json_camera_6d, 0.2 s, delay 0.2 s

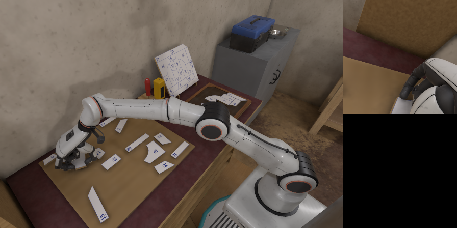R -380 217 826, 1 74 67, -91 28 -30, 21, tips 24 37 155, 25 95 157, 9 62 91, -14 59 81, -31 59 73. Base. Camera 744, 1 -74 -67
{"arm": {"position": [-0.380, 0.217, 0.826], "rotation": [0.412, 0.606, -0.680, -0.911, 0.282, -0.301], "gripper": 0.021, "thumb": [0.024, 0.037, 0.155], "index": [0.025, 0.095, 0.157], "middle": [0.009, 0.062, 0.091], "ring": [-0.014, 0.059, 0.081], "little": [-0.031, 0.059, 0.073]}, "base": [0.000, 0.000, 0.000]}

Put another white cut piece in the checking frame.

{"arm": {"position": [-0.340, 0.157, 0.795], "rotation": [0.448, 0.594, -0.668, -0.894, 0.310, -0.323], "gripper": 0.007, "thumb": [0.026, 0.053, 0.149], "index": [0.027, 0.080, 0.150], "middle": [0.009, 0.064, 0.089], "ring": [-0.015, 0.061, 0.080], "little": [-0.031, 0.060, 0.072]}, "base": [0.000, 0.000, 0.000]}
